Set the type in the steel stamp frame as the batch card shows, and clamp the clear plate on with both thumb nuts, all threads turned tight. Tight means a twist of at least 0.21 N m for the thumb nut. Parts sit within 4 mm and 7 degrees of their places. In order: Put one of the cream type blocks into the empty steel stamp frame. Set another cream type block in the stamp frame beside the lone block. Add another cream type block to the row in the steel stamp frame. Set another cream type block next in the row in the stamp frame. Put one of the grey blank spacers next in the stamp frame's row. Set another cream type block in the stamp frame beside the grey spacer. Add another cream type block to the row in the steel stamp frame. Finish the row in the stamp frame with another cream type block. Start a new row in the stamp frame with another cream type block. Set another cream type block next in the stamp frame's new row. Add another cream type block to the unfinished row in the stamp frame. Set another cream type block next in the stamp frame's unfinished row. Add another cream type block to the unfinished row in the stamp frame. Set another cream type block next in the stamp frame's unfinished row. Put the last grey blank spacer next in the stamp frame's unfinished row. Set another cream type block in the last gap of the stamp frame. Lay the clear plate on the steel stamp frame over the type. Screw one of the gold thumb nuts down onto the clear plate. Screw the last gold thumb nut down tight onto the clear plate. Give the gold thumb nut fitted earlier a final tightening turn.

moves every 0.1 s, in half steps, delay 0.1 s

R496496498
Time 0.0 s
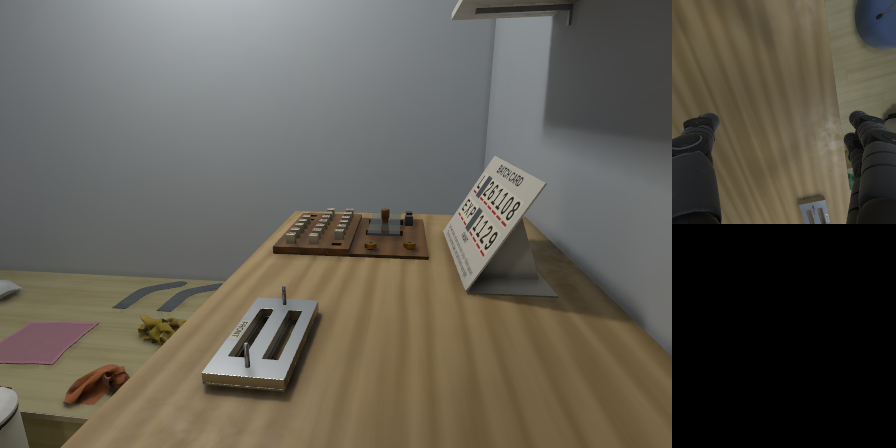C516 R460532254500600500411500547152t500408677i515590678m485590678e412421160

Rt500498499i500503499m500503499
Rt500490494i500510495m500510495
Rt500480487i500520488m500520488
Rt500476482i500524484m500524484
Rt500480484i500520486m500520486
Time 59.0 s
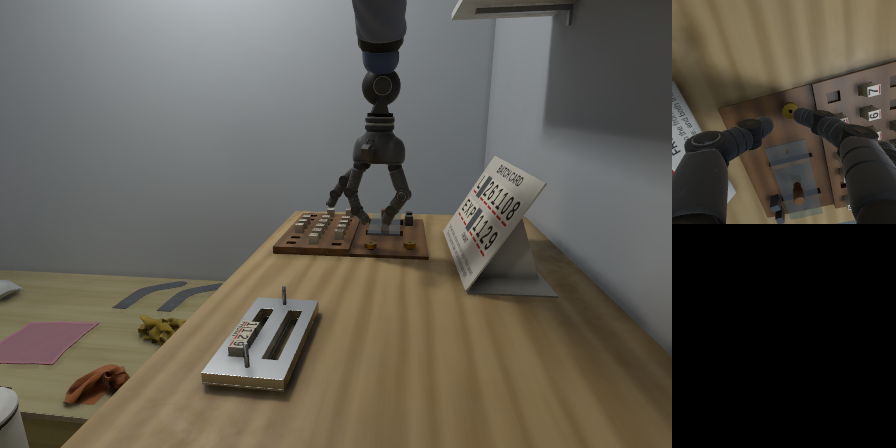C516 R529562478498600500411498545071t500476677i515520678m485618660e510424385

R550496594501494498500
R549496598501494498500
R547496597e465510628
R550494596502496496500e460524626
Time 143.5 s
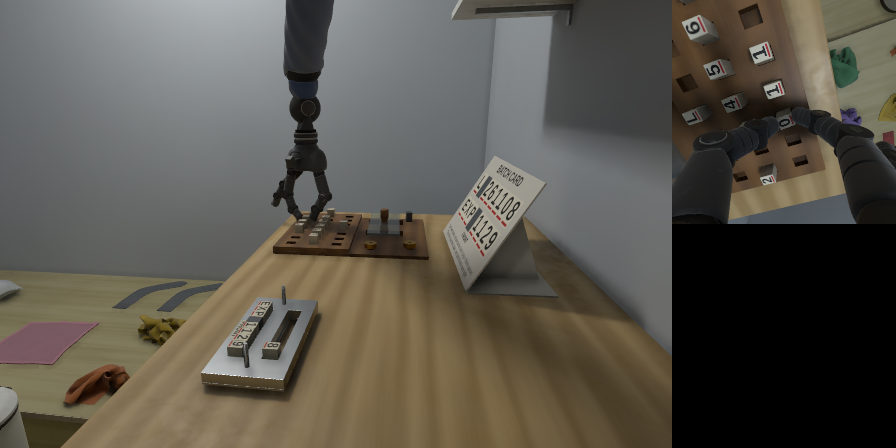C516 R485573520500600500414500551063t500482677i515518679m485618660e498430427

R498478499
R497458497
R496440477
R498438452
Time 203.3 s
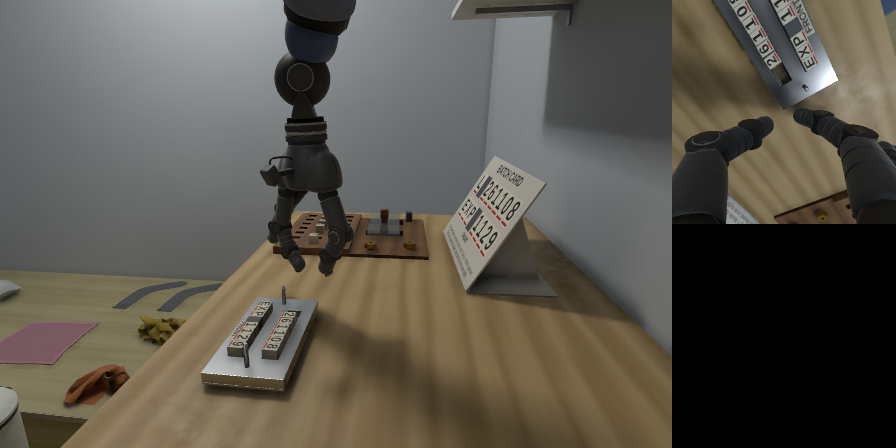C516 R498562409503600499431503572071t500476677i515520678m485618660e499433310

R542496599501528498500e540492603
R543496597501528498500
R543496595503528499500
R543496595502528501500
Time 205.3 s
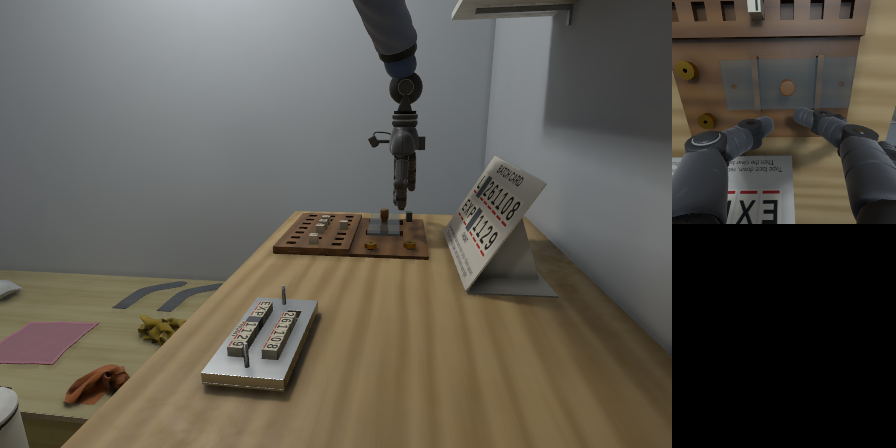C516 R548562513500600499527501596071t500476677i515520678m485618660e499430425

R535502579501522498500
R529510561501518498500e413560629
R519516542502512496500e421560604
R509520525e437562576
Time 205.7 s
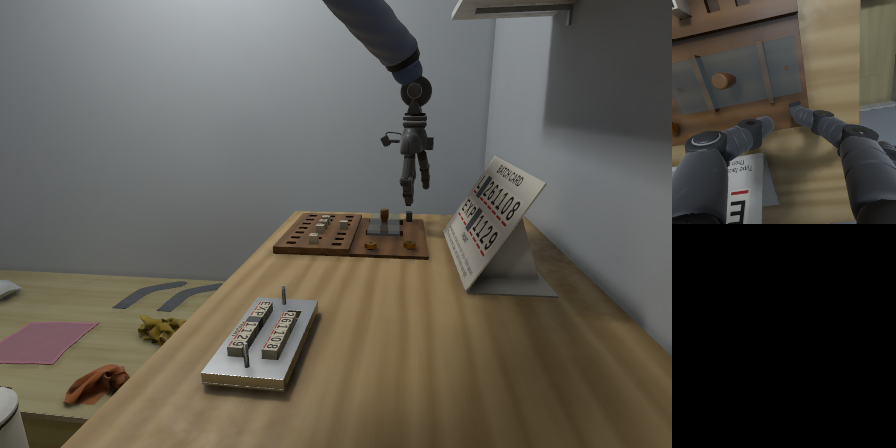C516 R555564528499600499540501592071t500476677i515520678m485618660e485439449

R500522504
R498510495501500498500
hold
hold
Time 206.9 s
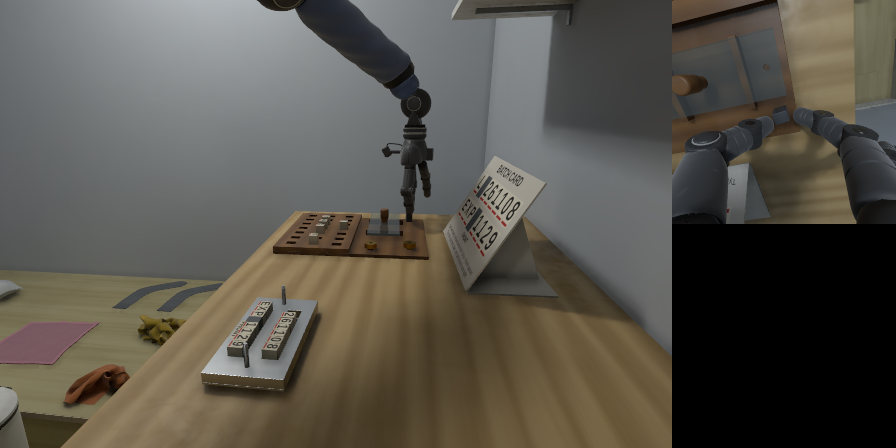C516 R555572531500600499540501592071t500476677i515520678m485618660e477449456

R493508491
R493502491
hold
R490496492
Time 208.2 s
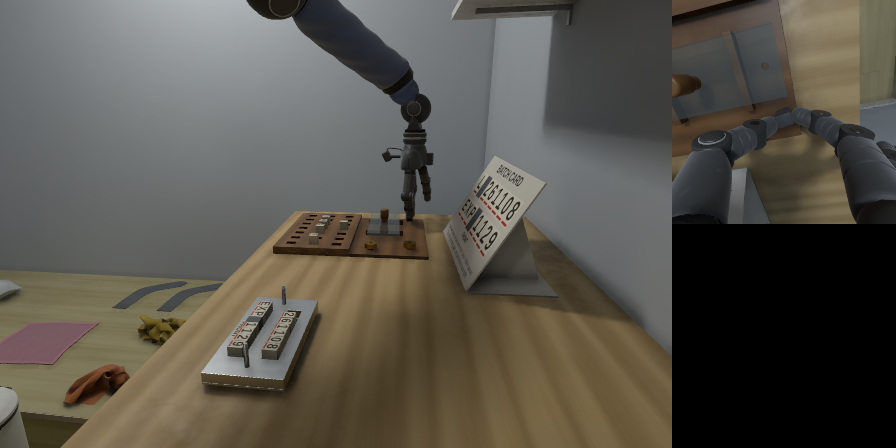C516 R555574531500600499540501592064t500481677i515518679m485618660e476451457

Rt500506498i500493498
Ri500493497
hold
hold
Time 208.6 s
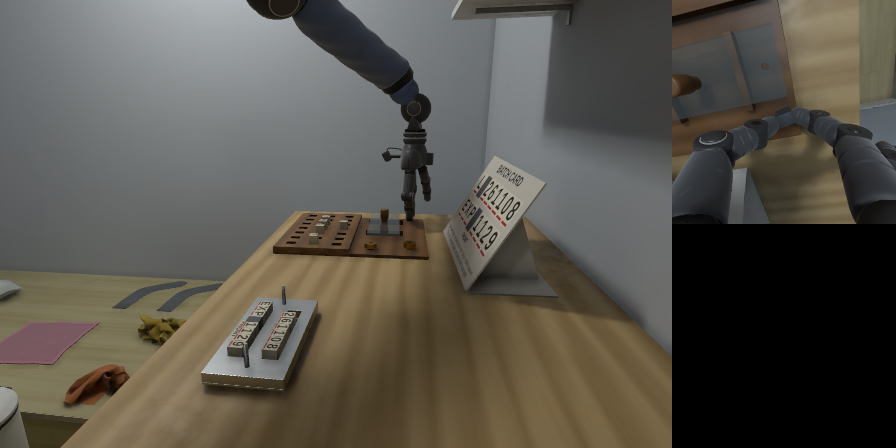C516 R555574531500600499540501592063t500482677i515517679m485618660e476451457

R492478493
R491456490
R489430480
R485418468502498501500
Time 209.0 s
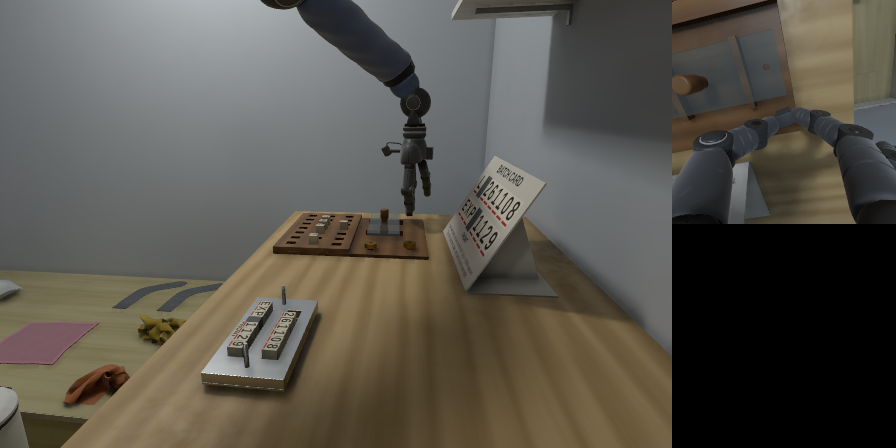C516 R555567530501600499540500592063t500482677i515517679m485618660e483443451

R477436450501492503500e558438426
R468466435499484502500
R462484428499480502500
R458490416499476502500
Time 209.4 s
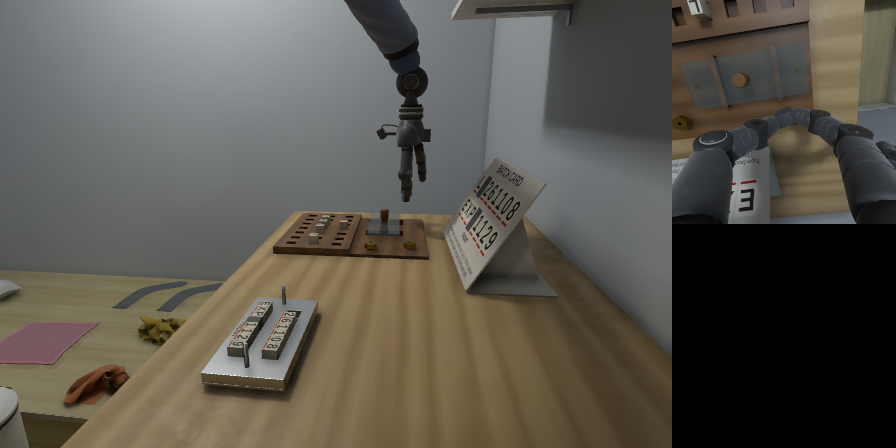C516 R549558519501600500531499595063t500482677i515517679m485618660e497429429

R453494403499472502500
R450496395499470502500e541484394
R448496395500470504500e535486398
R448496395500470504500e526490398
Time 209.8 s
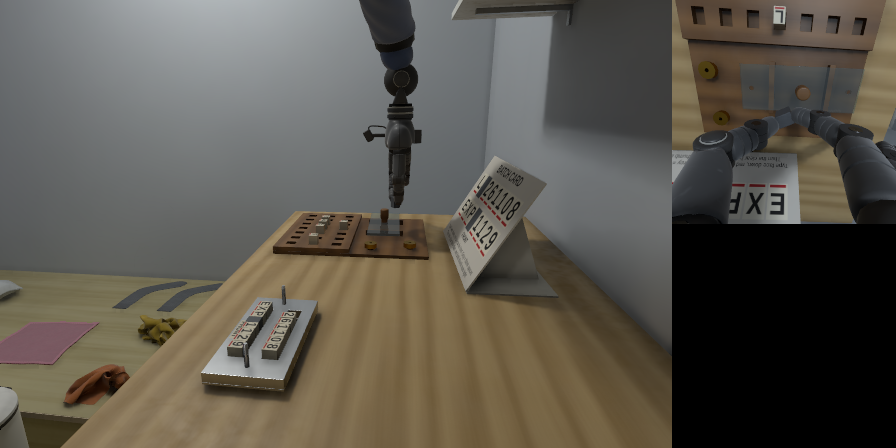C516 R539558498501600500510499599063t500482677i515517679m485618660e507424403

R450496395499470502500
R450496395499470502500
R450498395499470502500
R450498394498470504500
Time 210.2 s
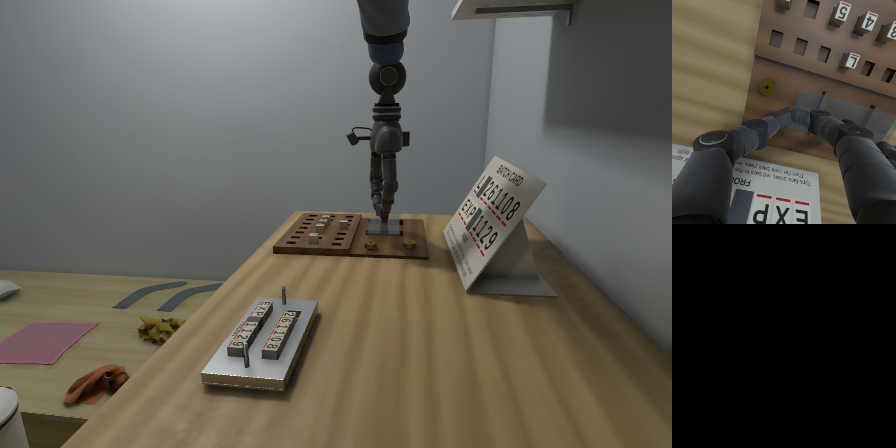C516 R529557476500600501488499599063t500482677i515517679m485618660e511424378

R452496396498470504500
R452496396499470502500
R449498397499470502500
R450498395499470502500
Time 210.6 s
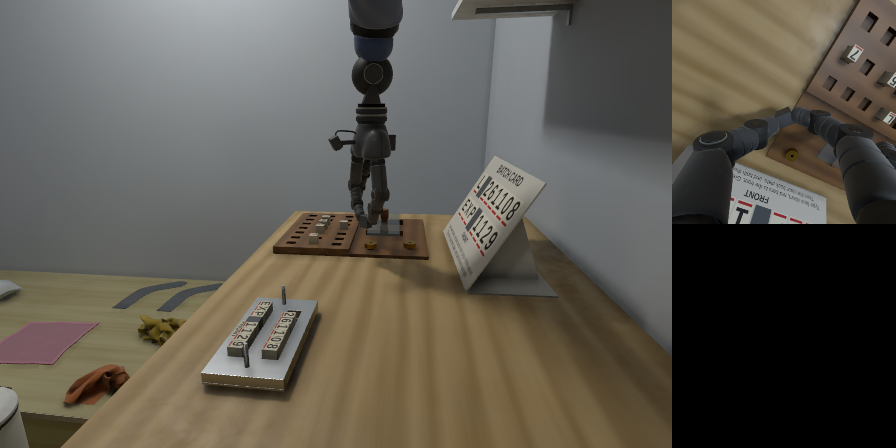C516 R519558455499600501467499594063t500482677i515517679m485618660e511427355

R450496395499470502500
R450498395499470502500e479522397
R449498397499470502500e477526398
R449498397499470502500e472522398
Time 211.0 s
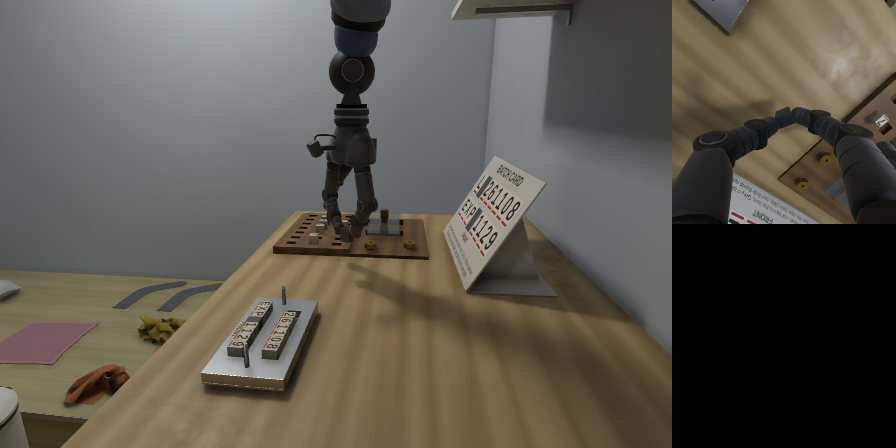C516 R508557433499600501446499584063t500482677i515517679m485618660e507431332

R450496395499470502500e467518400
R450496395499472502500e463516401
R450498400499472502500e459512399
R449498397499470502500e454510401
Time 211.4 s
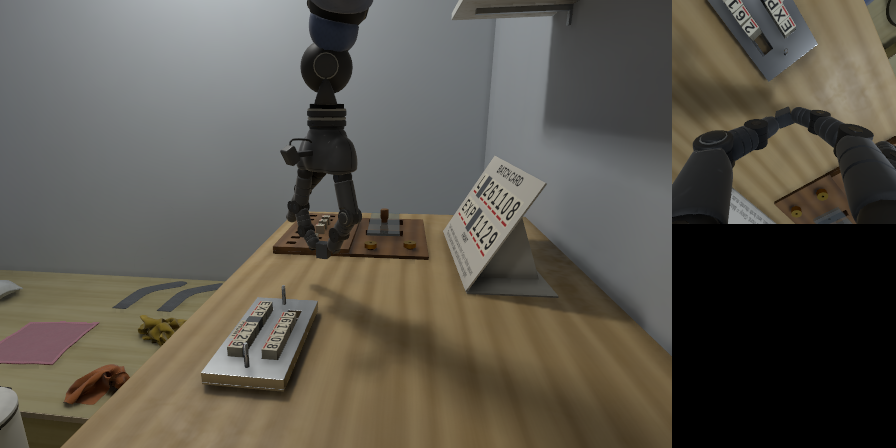C516 R498557411498600500430499571063t500482677i515517679m485618660e498435309

R452500401499470502500e451506407
R459514414499478502500e457506424
R469528438499486502500e472500452
R483536467e496482490
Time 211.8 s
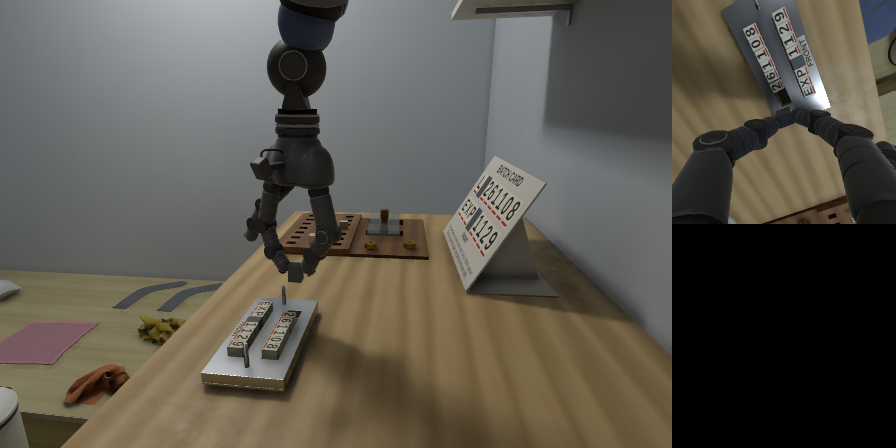C516 R489561394498600500419498558063t500482677i515517679m485618660e489436293

R494534489e511472515
R497522501500498500500e512478518
R499506502e504494510
hold
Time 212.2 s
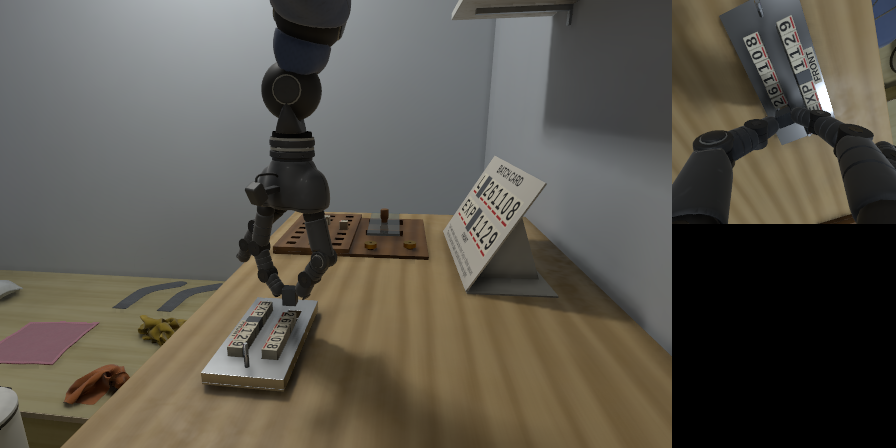C516 R489566392497600500418498557063t500482677i515517679m485618660e491431295

hold
hold
hold
R498500499
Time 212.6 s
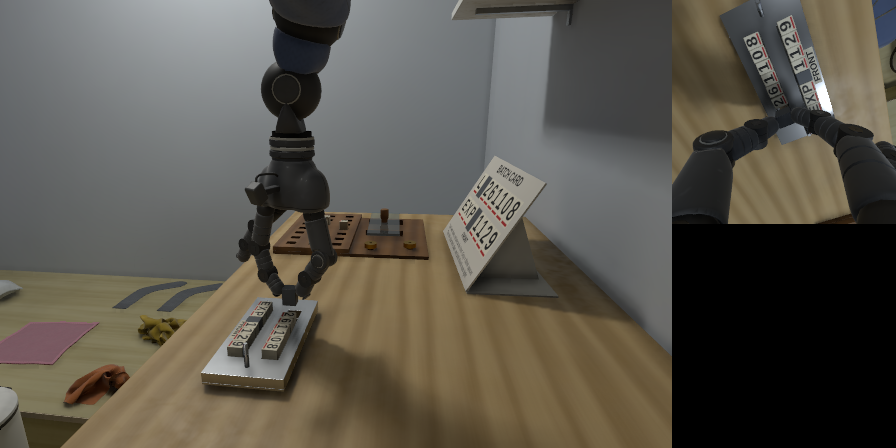C516 R489566392497600500418498557063t500482677i515517679m485618660e491431295

R498502499500502500500
R496506498
R498508499
R498508499
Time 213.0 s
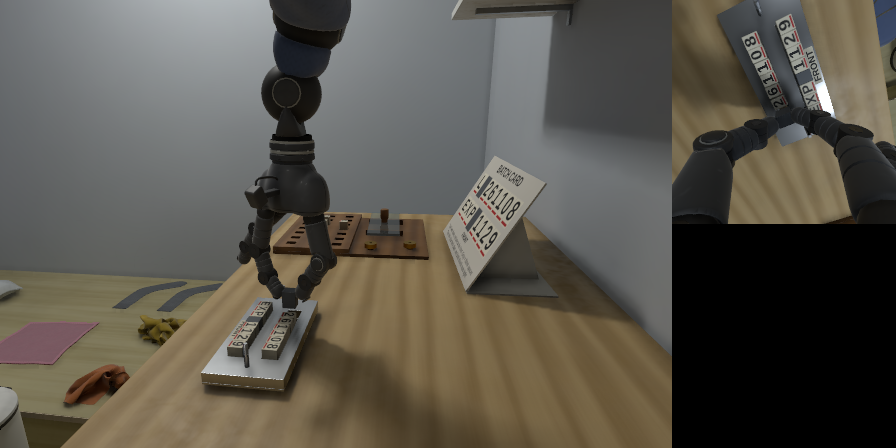C516 R489567392497600500418498558063t500482677i515517679m485618660e491431296

R497508501
R496508500
R498508499
R498508499
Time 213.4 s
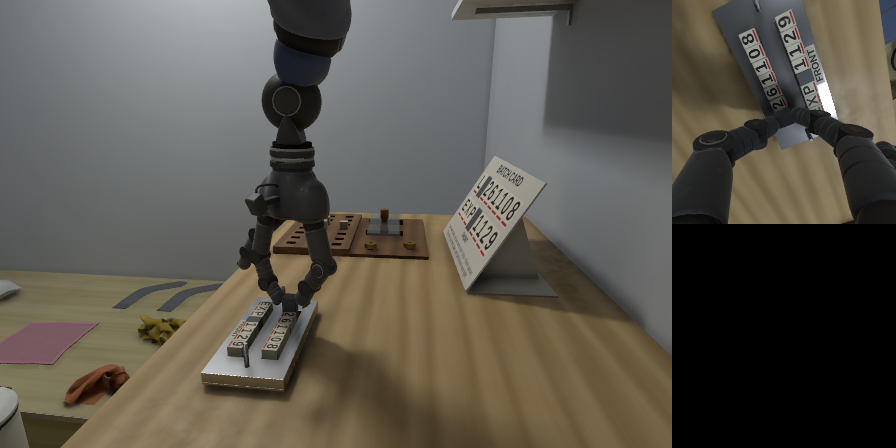C516 R489570392497600500418498557063t500482677i515517679m485618660e492431297

R498508499
R498508499
R499508497e499508497
R498506495
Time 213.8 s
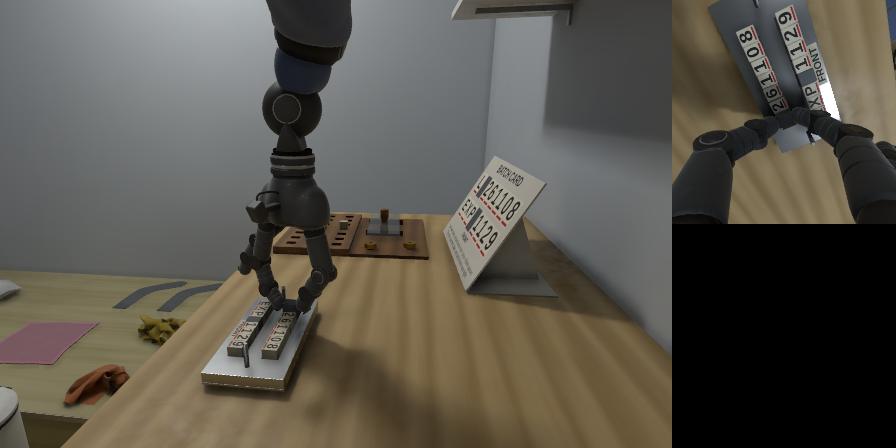C516 R489572392497600500418498557063t500482677i515517679m485618660e493432298

R496504494
R496502494
hold
hold
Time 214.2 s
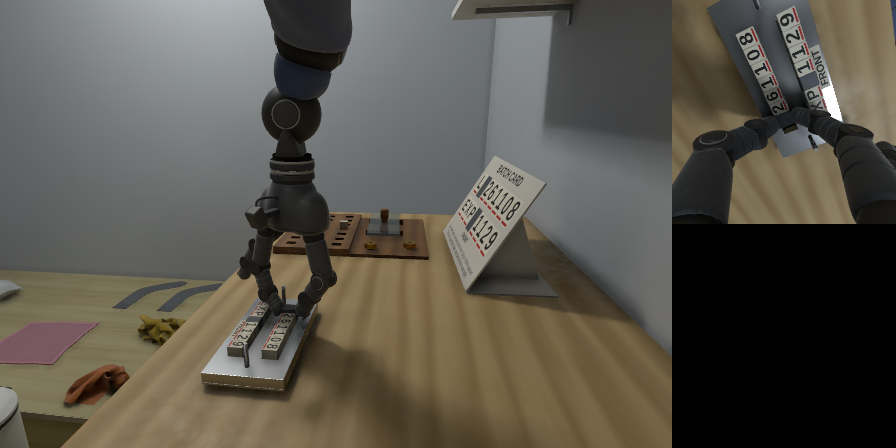C516 R488573391497600500418498558063t500482677i515518679m485618660e492432297

hold
Rt500490500i500504500
Rt500491499i500506500
Rt500492498i500507500
Rt500496500i500503500
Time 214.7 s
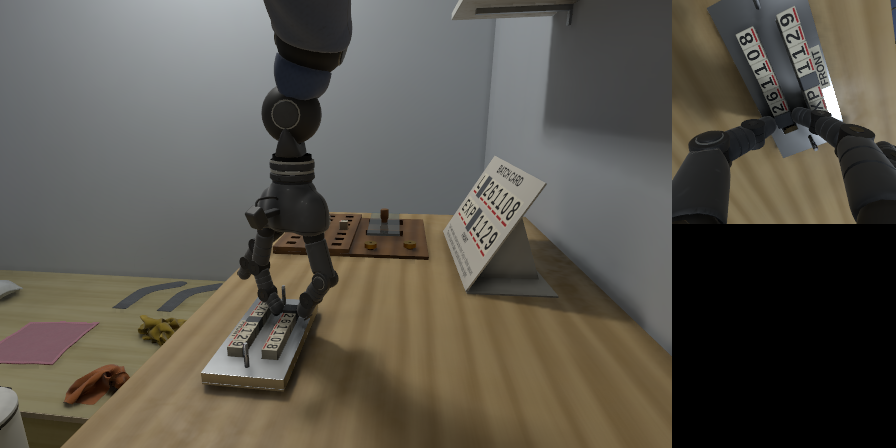C516 R488573391497600500418498558072t500475676i515521679m485618660e492432297

Rt500500501i500499500
Rt500502501
hold
hold
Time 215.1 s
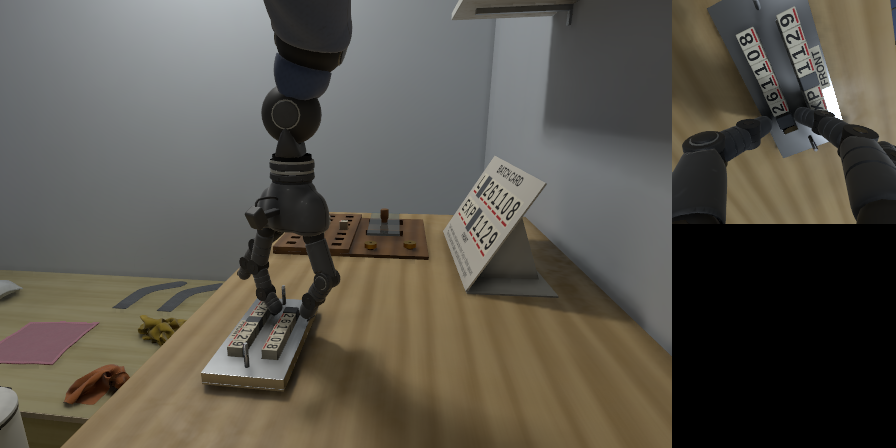C516 R488573391497600500418498558071t500476676i515521678m485618660e492432297

Ri500499499
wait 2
R497472501
R500450511
R506446543501500498500e511500520
R512460583e536504566
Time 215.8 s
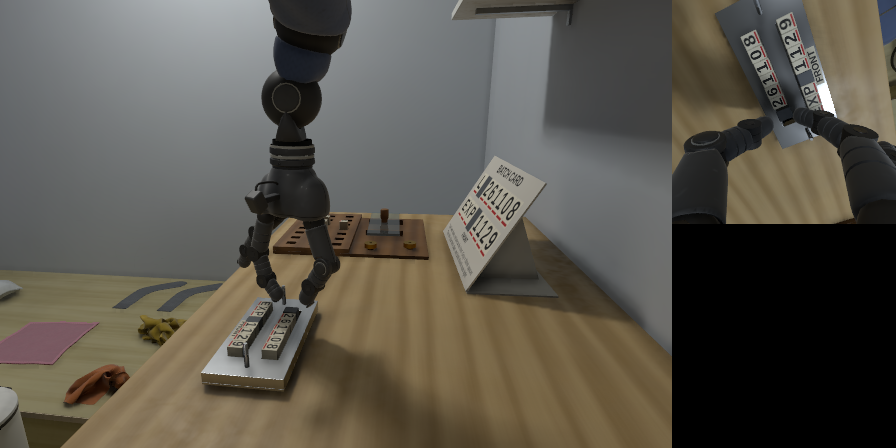C516 R489566394498600500418498557071t500475677i515520678m485618660e492431297

R515478606500498500500e550500600
R517492613e552496616
R517498613498498499500e548496615
R515496612501498498500e541496618
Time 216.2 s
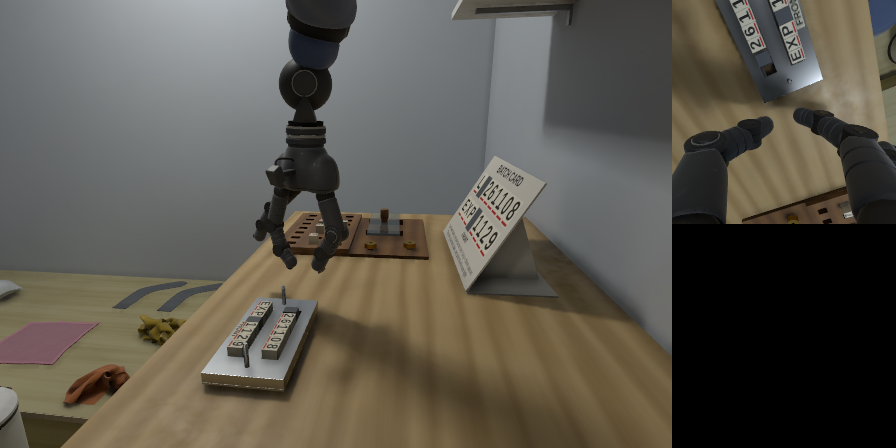C516 R493563417497600500418498557071t500476677i515520678m485618660e503431320

R516496610501498498500
R517496606501498498500
R517496608501498498500
R517496608501496498500
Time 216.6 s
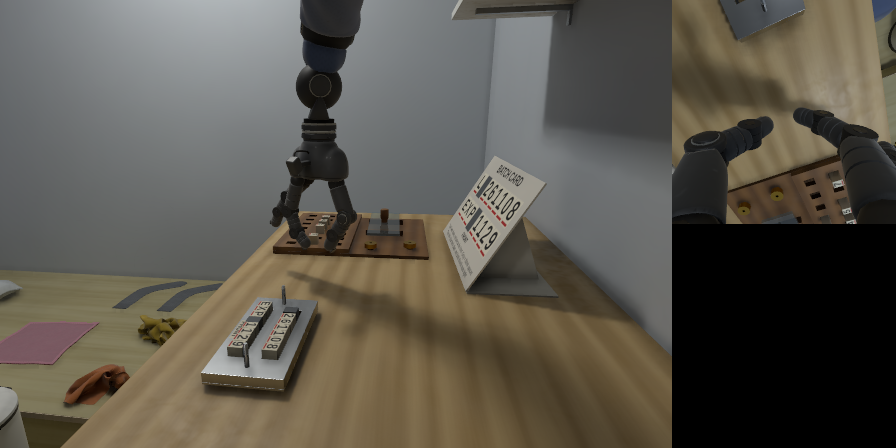C516 R497563441498600500417499555071t500476677i515520678m485618660e509429345

R517496608
R517496608
R515496607501498498500e504490612
R515496607e498486616
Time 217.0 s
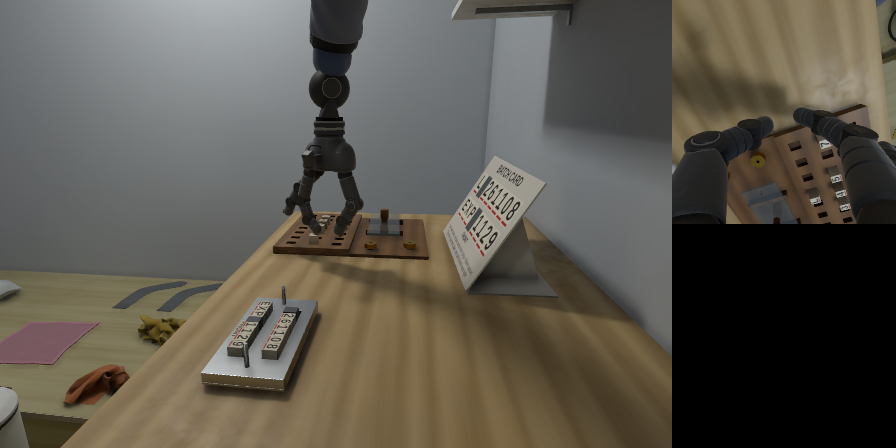C516 R501564464498600499416499554071t500476677i515520678m485618660e511427369

R516494610503498497500e494486610
R517496608
R517496608501498498500
R517496606501496498500
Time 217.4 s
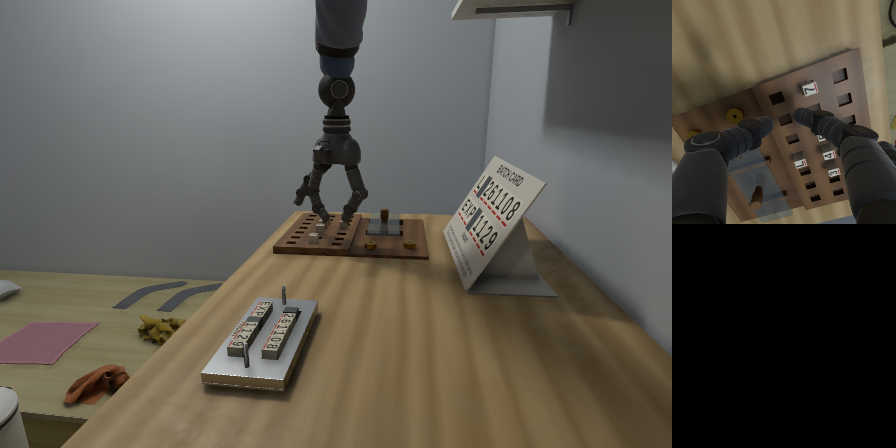C516 R506563488499600500415499553071t500476677i515520678m485618660e509425392

R514498598
R513502581e478504586
R508510555
R504516534
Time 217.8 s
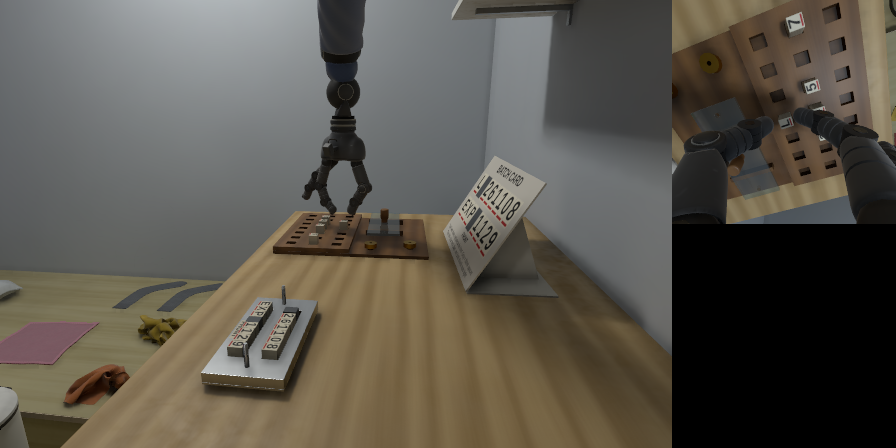C516 R509565506499600500414499552071t500476677i515520678m485618660e505425409

R500512511
R497502501
hold
hold
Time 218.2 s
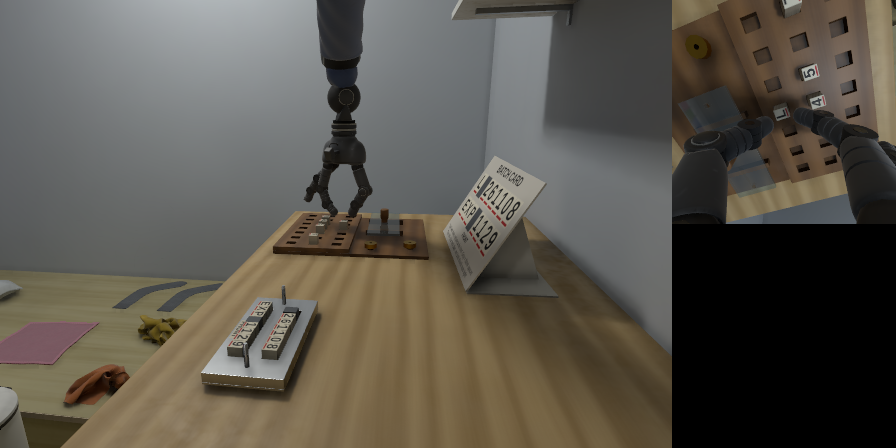C516 R509567507500600500414500552071t500476677i515520678m485618660e505426411

hold
hold
R499496497
R498496495
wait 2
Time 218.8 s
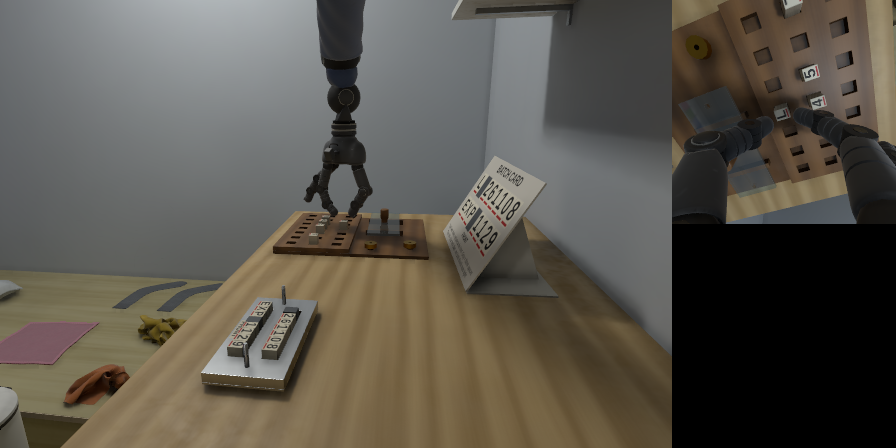C516 R509567507500600500414500552071t500476677i515520678m485618660e505426411

hold
R499506497
R500516494500498500500
R500520494
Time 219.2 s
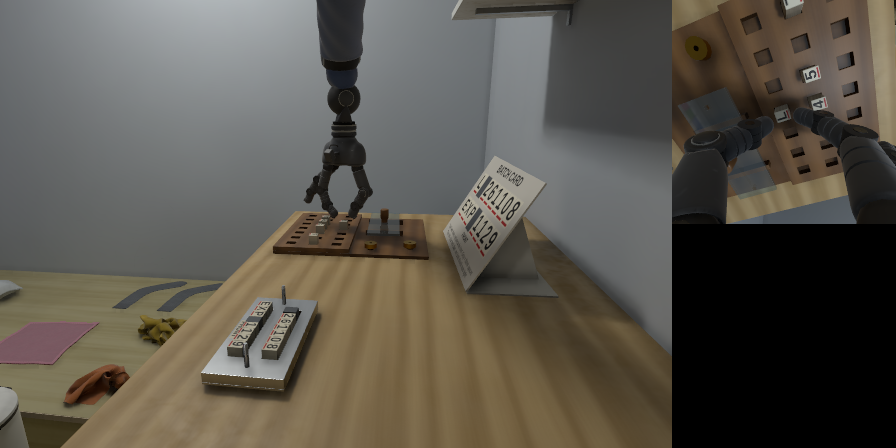C516 R509569506500600500414500551071t500476677i515520678m485618660e505427411

R499518497
R498512499
R496508498
hold
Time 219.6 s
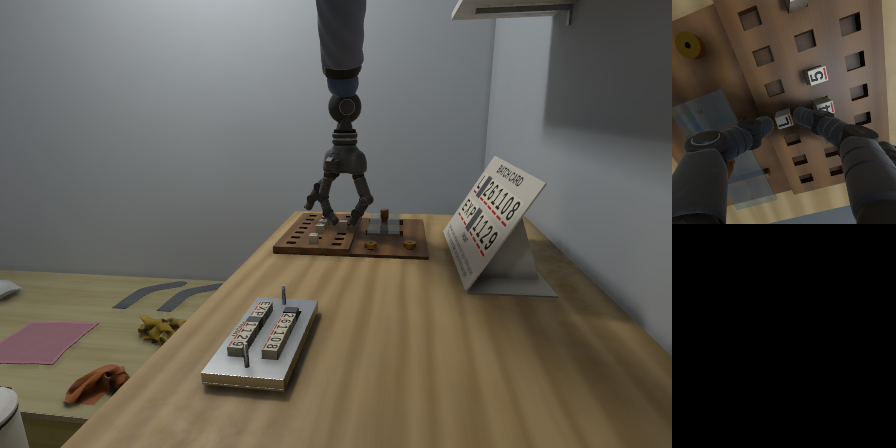C516 R509573506500600500414500551071t500476677i515520678m485618660e504429412

hold
hold
Rt500506500i500496500
hold
hold
